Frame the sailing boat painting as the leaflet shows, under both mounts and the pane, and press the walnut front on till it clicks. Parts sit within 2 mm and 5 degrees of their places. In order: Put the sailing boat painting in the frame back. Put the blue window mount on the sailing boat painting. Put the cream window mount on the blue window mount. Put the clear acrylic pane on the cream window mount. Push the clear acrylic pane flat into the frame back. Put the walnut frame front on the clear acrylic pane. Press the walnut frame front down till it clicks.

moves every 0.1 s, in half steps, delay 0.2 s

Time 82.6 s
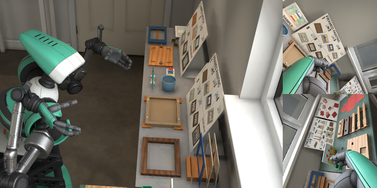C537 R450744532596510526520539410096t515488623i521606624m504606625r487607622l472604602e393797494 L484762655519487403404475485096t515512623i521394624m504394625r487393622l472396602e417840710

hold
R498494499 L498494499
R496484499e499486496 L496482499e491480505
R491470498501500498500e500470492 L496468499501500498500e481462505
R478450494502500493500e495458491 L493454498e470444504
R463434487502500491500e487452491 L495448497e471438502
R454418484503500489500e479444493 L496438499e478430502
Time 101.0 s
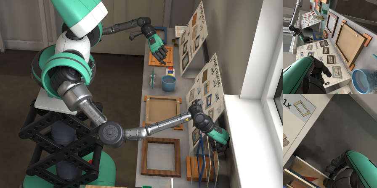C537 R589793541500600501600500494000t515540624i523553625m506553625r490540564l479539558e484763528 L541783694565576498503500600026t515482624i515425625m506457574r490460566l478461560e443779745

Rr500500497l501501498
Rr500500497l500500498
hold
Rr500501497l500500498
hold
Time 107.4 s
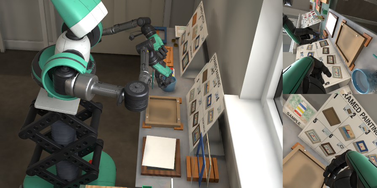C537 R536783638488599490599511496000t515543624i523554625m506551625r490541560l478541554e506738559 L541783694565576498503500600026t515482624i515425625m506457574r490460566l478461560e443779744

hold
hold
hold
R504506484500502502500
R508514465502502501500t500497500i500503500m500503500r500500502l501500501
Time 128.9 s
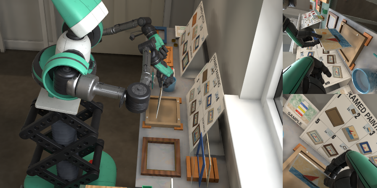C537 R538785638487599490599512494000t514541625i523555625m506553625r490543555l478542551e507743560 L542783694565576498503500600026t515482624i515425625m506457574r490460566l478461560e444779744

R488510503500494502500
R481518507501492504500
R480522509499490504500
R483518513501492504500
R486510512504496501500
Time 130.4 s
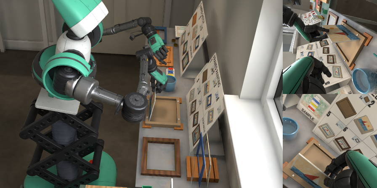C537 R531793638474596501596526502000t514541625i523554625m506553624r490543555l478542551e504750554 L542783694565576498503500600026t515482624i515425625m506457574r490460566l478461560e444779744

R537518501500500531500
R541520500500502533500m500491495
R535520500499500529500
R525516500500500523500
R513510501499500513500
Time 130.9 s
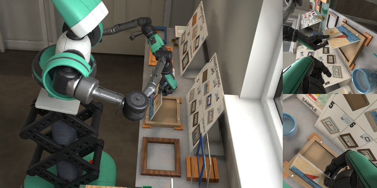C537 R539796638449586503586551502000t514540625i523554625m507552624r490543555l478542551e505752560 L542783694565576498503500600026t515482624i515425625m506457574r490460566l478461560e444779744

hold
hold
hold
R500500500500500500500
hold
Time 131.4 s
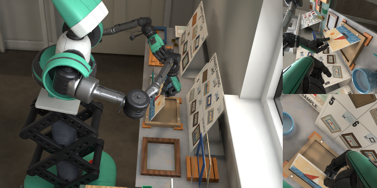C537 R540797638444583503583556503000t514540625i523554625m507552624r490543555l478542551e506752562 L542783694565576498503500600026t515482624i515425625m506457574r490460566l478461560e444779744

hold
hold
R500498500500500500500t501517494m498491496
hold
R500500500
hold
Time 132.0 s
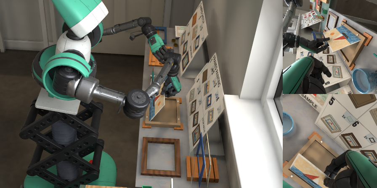C537 R541796638443582503582557503000t514540625i523554625m506553625r490543555l478542551e506752562 L542783694565576498503500600026t515482624i515425625m506457574r490460566l478461560e444779744

Rt501512496i499495498m500494497
R498500500500500498500t500504499i500499499m500498499
R496502501499502496500t500499500i500501500m500501500
R498502500497504497500t500499500i500501500m500501500
R498502500497504495500t500498500i500502500m500502500
R500498500499504494500t500498500i500503500m500503500
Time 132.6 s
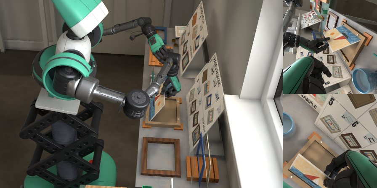C537 R540797638445583503583555501001t514538625i523555625m506554625r490543555l478542551e506752562 L542783694565576498503500600026t515482624i515425625m506457574r490460566l478461560e444779744

R500498498499504494500t500493499i500506500m500507500r500499502l500499501
R501498498497506497500t500489499i500512500m500511500r500498504l500499503
R504500499497504495500t501488499i500512500m500512500r500497505l500499504
R508506500499504494500t501492500i500507501r500499506l501498506
R513514501
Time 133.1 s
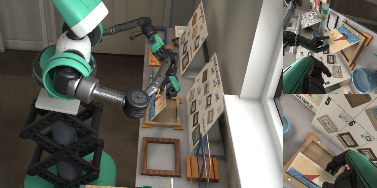C537 R541797637449586503586551496024t514528624i523567625m506566625r490541559l478541554e506751561 L542783694565576498503500600026t515482624i515425625m506457574r490460566l478461560e444779744

R522526499499502496500t500499500r500501503l500500502
R529534499499500494500r500500502l500500502
R529540499500500492500r500500502
R525542500501500489500
R519546501500500485500r500499501
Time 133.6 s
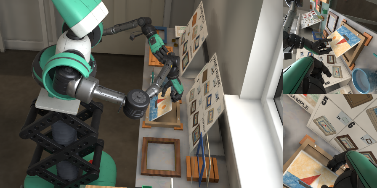C537 R547804637453588503588547495030t515524624i523570626m506570625r490541565l478540559e506753563 L542783694565576498503500600026t515482624i515425625m506457574r490460566l478461560e444779744

R515546500500500484500
R513542501501500481500
R510536500501500479500
R513524501502500475500e497504486
R513508501501500471500
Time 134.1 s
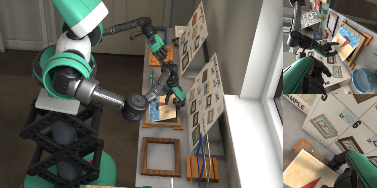C537 R551815637466594502594534494030t515524624i523570626m506570625r490540566l478539559e504758562 L542783694565576498503500600026t515482624i515425625m506457574r490460566l478461560e444779744

R510488500500500469500
R502474500500500469500
R496466499501500473500
R492470500501500479500
R496482499499500488500
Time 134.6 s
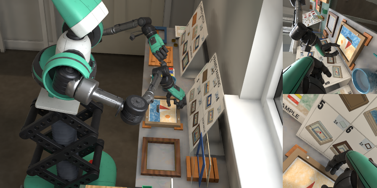C537 R554813637491600501599509494030t515524624i523569626m506570625r490540566l478539559e504757558 L542783694565576498503500600026t515482624i515425625m506457574r490460566l478461560e444779744

R498494500
hold
hold
R499488494501500496500t500503500i500495499m500497500
R497474486501500489500t500504500i500494499m500496500
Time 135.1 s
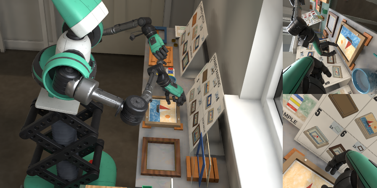C537 R554811637496600500600504494030t515524624i523569626m506570625r490540566l478539559e504756557 L542783694565576498503500600026t515482624i515425625m506457574r490460566l478461560e444779744

R494456475501500479500t500504500i500495500m500496500e498480468
R493444465501500471500t500504500i500496500m500496500e495474456
R496438450502498467500t500504500m500496500
R500438436504498468500t500502500i500499500m500499500
R509446421507498471500t500507498i500496499m500497499r500500498l501500499
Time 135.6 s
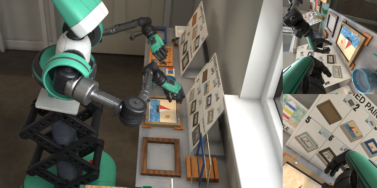C537 R553799629516599500599484494017t515530624i523562625m506564625r490540566l478539559e502752547 L542783694565576498503500600026t515482624i515425625m506457574r490460566l478461560e444779744

R515454412508496473500t500501500i501500500m501500500r500501500l501500500e451480403
R519458404510496475500t500506498i500498499m500497499r500500499l500500499e437478398
R519458402510496475500t500498501i500502501m500500501r500500501l500500501e428478401
R520458400510496475500t500502500i499499500m500499500
R519460402510496475500t501507498i499496499m500497499r500501498l500500498
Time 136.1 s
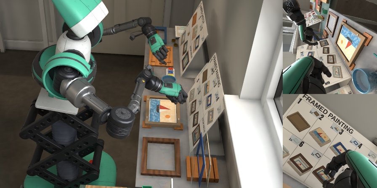C537 R557786607540591506591460495010t515535623i524560625m506561624r490540565l479539559e487747524 L542783694565576498503500600026t515482624i515425625m506457574r490460566l478461560e444779744

R521464402509496479500t500498501i500501500m500500501r500500501l500499500
R521470402506496484500m500501501r500500501
R524478399501500496500m500502501l500500502
R526490397496502509500
R528498396490504519500t500499500
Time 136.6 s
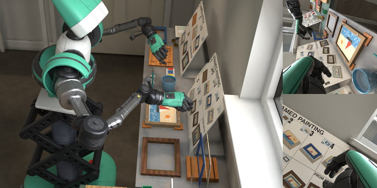C537 R561778581554583512584446496013t515533624i523561625m506561625r490540566l479539559e465743508 L542783694565576498503500600026t515482624i515425625m506457574r490460566l478461560e444779744

R528504396489506523500
R528506396488506526500
R530506398488506528500
R533508409489506530500e509480502
R537514425491506531500e527486510
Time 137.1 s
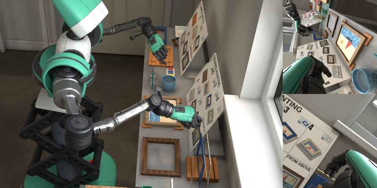C537 R566779554536593503593464495014t515532624i523562625m506562625r490540566l478539560e456738505 L542783694565576498503500600026t515482624i515425625m506457574r490460566l478461560e444779744

R541520449493504531500e544492518
R542524469497500530500
R535520485498500523500
R523514492498500517500
R512506497
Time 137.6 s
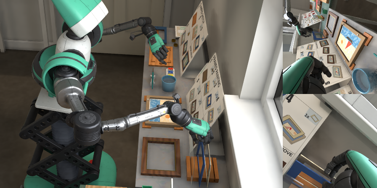C537 R573784542511599501599490494014t515532624i523562625m506562625r490540566l478539560e466736509 L542783694565576498503500600026t515482624i515425625m506457574r490460566l478461560e444779744

hold
hold
R498498500500500500500
hold
hold
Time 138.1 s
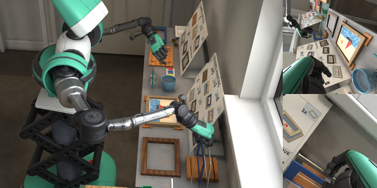C537 R575785541507600501600493494014t515532624i523562625m506562625r490540566l478539560e469736510 L542783694565576498503500600026t515482624i515425625m506457574r490460566l478461560e444779744

R500506502499502502500
R502516501500502506500
R505526503498502509500
R504530501498502509500
R502528501
R500522500500500502500
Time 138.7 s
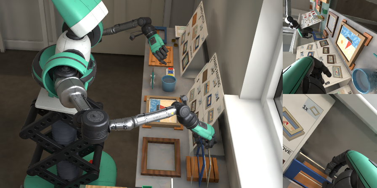C537 R575789542502600500600498493014t515532624i523562625m506562625r490540566l478539560e472737511 L542783694565576498503500600026t515482624i515425625m506457574r490460566l478461560e444779744

R498512500
hold
hold
Rt500503500i500498500m500498500
Rt500505500i500496500m500496500
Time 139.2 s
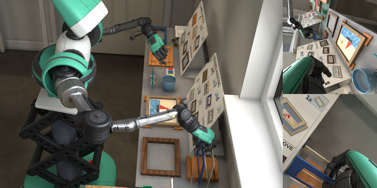C537 R575792542501600500600499493014t515532624i523562625m506561625r490540566l478539560e472738512 L542783694565576498503500600026t515482624i515425625m506457574r490460566l478461560e444779744

R502502500t500505500i500496500m500496500
Rt500505500i500496500m500495500
Rt500505500i500496500m500495500
Rt500505500i500495500m500495500
Rt500500499i500495500m500501500
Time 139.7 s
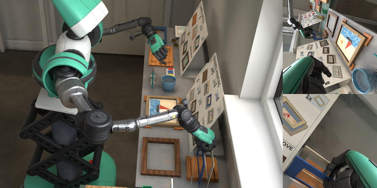C537 R575793542501600500600499493003t515538625i524557625m506555625r490540566l478539560e472738512 L542783694565576498503500600026t515482624i515425625m506457574r490460566l478461560e444779744

Rt500503499i500499500m500498499
Rt501510497i499498499m500495498r500500499l501500499
Rt501517494i499496497m499493496r500500497l501500497
Rt502520493i498493497m499491496
Rt502518493r500500497l501500497
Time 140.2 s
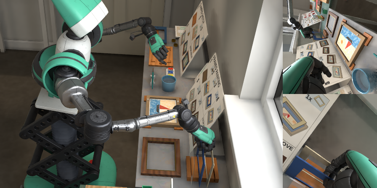C537 R575793542501600500600499493000t515540625i523554626m507554626r490540566l479539559e472738512 L542783694565576498503500600026t515482624i515425625m506457574r490460566l478461560e444779744

Ri498492497r500500497l501500497
Rm499490495
Rr500500497l500500498
hold
Rr499500497l500500498
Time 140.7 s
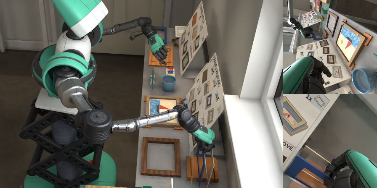C537 R575793542501600500600499493000t515541624i523554625m505554626r491540560l479539554e472738512 L542783694565576498503500600026t515482624i515425625m506457574r490460566l478461560e444779744

R498498500
R498490500
R496482499r500501499l500501499
R492470500499500496500
R485462500500500492500
R481458499501500481500r500501499l500501499
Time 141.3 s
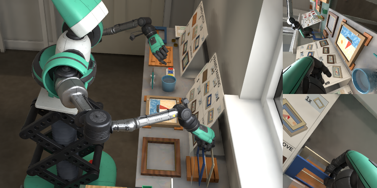C537 R575791542501600500600499493000t515541624i523554625m505554626r490540557l479540552e471737511 L542783694565576498503500600026t515482624i515425625m506457574r490460566l478461560e444779744

R475462498501500473500
R469462500500500467500
R465458499501498463500t501517494r500502499
R460448498500498461500
R458440496501498463500
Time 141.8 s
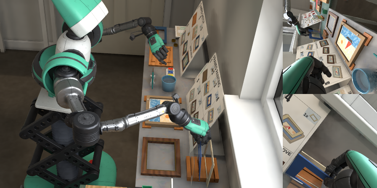C537 R570780541522598498597478493000t515541624i523554625m505553626r490542556l478541551e458736505 L542783694565576498503500600026t515482624i515425625m506457574r490460566l478461560e444779744

R458428498500500467500
R458418498501500473500
R451422500501500481500
R438436499
R425464506500500502500e437498495
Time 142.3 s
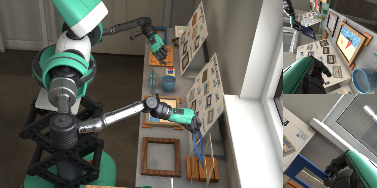C537 R560762541550587497587450494000t515541625i523554625m505553626r490543556l478541551e440734502 L542783694565576498503500600026t515482624i515425625m506457574r490460566l478461560e444779744

R419486516500500510500e446504499
R431506538500500518500
R451514562500500523500
R474524587499498527500
R493526603499498529500
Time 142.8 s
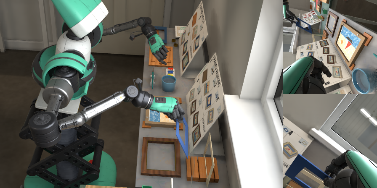C537 R543756547545589497589455493000t515541625i523554625m505553626r490543556l478541551e431734502 L542783694565576498503500600026t515482624i515425625m506457574r490460566l478461560e444779744

R499526610499500529500
R499526610499500527500
R498526608499500527500e632490549
R498526608500500527500e625486562
R498526606500500525500
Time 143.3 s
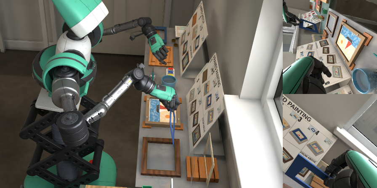C537 R542763574523597499597477494000t515541625i523554625m505553626r490543556l478541551e462733507 L542783694565576498503500600026t515482624i515425625m506457574r490460566l478461560e444779744

R497526602497500521500
R493528595496500517500
R491526587495498514500
R487528581497498511500e561498571
R487526580496500509500e555496573
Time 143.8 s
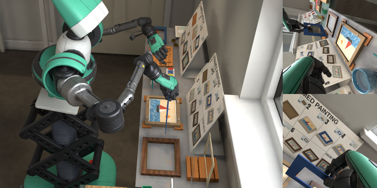C537 R541771600503600498600497494000t515541625i523554625m505553626r490543556l478541551e488732524 L542783694565576498503500600026t515482624i515425625m506457574r490460566l478461560e444779744

R487526580496500507500e550500576
R489526579494500508500e545504580
R489528579494498510500e539506583
R486528578496498509500e534506578
R486528576496500507500
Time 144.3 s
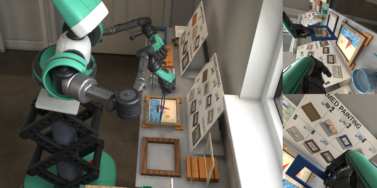C537 R539778620494600494600506494000t515541625i523554625m505553626r490543556l478541551e502732543 L542783694565576498503500600026t515482624i515425625m506457574r490460566l478461560e444779744

R488522569496500507500
R493516553497500505500
R494512534499500502500
R496506516
hold
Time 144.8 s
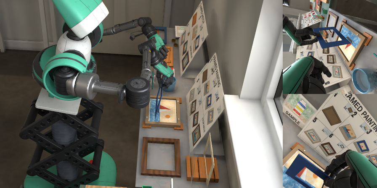C537 R537784637487599491599513494000t515541625i523554625m505553626r490543556l478541551e507734559 L542783694565576498503500600026t515482624i515425625m506457574r490460566l478461560e444779744

R500498500
hold
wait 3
R502498500
hold
hold
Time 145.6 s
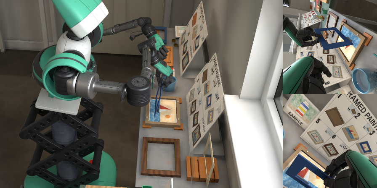C537 R537784639487599491599512494000t515541625i523554625m505553626r490543556l478541551e508734560 L542783694565576498503500600026t515482624i515425625m506457574r490460566l478461560e444780744

hold
R494506501500498500500
R488512503500496498500
R481518507499494496500
R478520510499492494500
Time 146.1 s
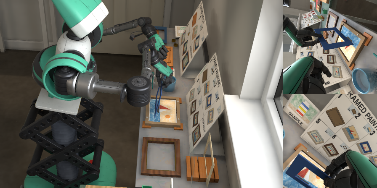C537 R536785639488599490599512495000t515541625i523554625m505553626r490543556l478541551e508735560 L542783694565576498503500600026t515482624i515425625m506457574r490460566l478461560e444780744

R481518513501494496500
R486512512503498497500t500516494m500490495l500501500
R492508502508500498500
R496508491512502499500
R493508481515502500500
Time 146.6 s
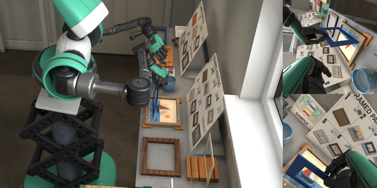C537 R533789642492599492600508499000t515541625i523554625m506553625r490543556l478542551e508737560 L542783694565576498503500600026t515482624i515425625m506457574r490460566l478461560e444779744

R487506483511502503500
R483506488506500509500e495502479
R484504496501500514500
R500506500500500518500
R515508500500500523500
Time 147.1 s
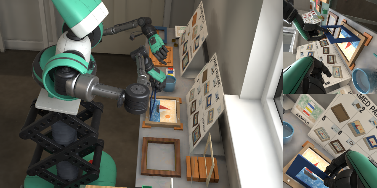C537 R529791639487599500599513499000t515541625i523554625m506553625r490543556l478542551e506739554 L542783694565576498503500600026t515482624i515425625m506457574r490460566l478461560e444779744

R527510500500500527500
R533512500499500529500
R539516500500500531500
R540518502498500533500
R535518500499500529500
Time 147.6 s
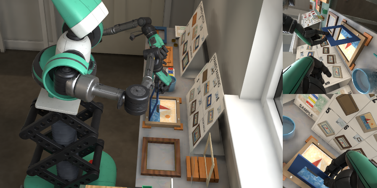C537 R535793638464593501593536499000t514541625i523554625m506553625r490543556l478542551e506741556 L542783694565576498503500600026t515482624i515425625m506457574r490460566l478461560e444779744

R525514500500500523500
R513508501501500512500
hold
hold
hold
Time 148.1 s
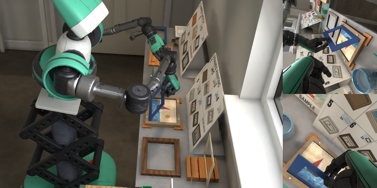C537 R540795638449586502586551500000t514541625i523554625m506553625r490543556l478542551e507744560 L542783694565576498503500600026t515482624i515425625m506457574r490460566l478461560e444779744

R500502500500502500500t501513495i499494498m500493496
Rt500504499i500498500m500497499
R500502500498502500500t500499500i500501500m500501500
R500502498498502499500t500499500i500502500
R500502498500504498500t500499500i500502500m500502500
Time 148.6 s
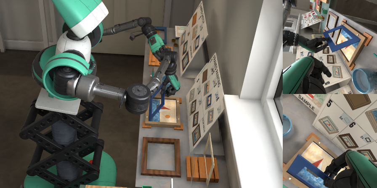C537 R540796638449586502586551499000t515539625i523554626m506554626r490543556l478542551e507744560 L542783694565576498503500600026t515482624i515425625m506457574r490460566l478461560e444779744

R501500498500504500500t500498500i500503500m500503500
Rt500494500i500506500m500506500r500499501l500499501
R502500500498502500500t500490500i500511500m500510500r500499502l500500503
R508506500500502498500t500488499i500512500m500512500r500498506l500499504
R516514498499502496500i500507500r500499504l501498506
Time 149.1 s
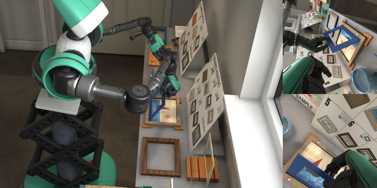C537 R541796638449586503586551496014t515533625i523562625m506561626r490542557l478542552e507744560 L542783694565576498503500600026t515482624i515425625m506457574r490460566l478461560e444779744

R524526498499502496500r500499507
R529534499500500494500l500500502e500506508
R527542501500500492500r500499503l500500502
R525544500501500489500r500500501
R519546501501500487500
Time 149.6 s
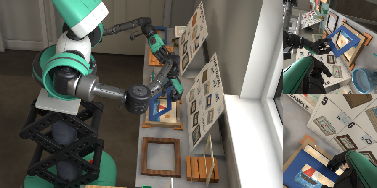C537 R547803637453588502588547495030t514524624i523569625m506570626r490540565l478540558e507745562 L542783694565576498503500600026t515482624i515425625m506457574r490460566l478461560e444779744

R516546500500500484500l501499501
R513544501501500481500
R510540500501500479500
R510526500500500477500
R513510501501500473500
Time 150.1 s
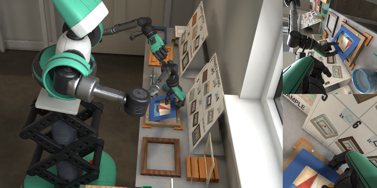C537 R551815637465594502594535495030t514524624i523569625m506570626r490540566l479539560e506750561 L542783694565576498503500600026t515482624i515425625m506457574r490460566l478461560e444779744

R508492500500500469500e500488485
R502476500500500467500e502478485
R498466500501500471500e500480485
R494468500501500479500
R496480499499500488500
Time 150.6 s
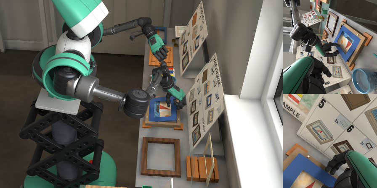C537 R554813637491600501599509494030t514524624i523569625m506570626r490540566l479539560e506748558 L542783694565576498503500600026t515482624i515425625m506457574r490460566l478461560e444779744

R498492499
R498498500500500500500
hold
Rt501502500i500497500m500497500
R499490494500500494500t501504500i500495500m500494500
R497476488501500487500
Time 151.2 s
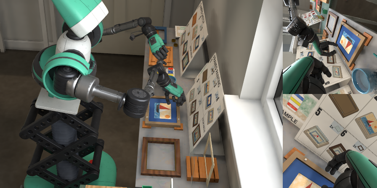C537 R554810637496600500600504494030t514524624i523569625m506570626r490540566l479539560e506747557 L542783694565576498503500600026t515482624i515425625m506457574r490460566l478461560e444779744

R494458477501500479500t500504500i500495500m500495499
R495444464501500471500t500503500
R498438449502500468500t500503500m500498500e485470442
R501440438504498468500m500498500l500500499e478470429
R509444421507498469500t500507498i500496499m500496499r500500498l500501498e466476412
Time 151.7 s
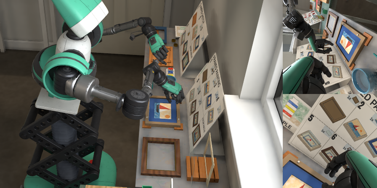C537 R553801631513599500599487494017t515530624i523562625m506562625r490540566l479539560e503743548 L542783694565576498503500600026t515482624i515425625m506457574r490460566l478461560e444779744

R515454410510496473500t500501500i500499500m500499500r500500501l500501500e450486399
R519456403510496475500i500501500m500502500l500500501e435492395
R521456402510496475500e425492399
R521458402510496473500e417492405
R521460402510494475500e408496412
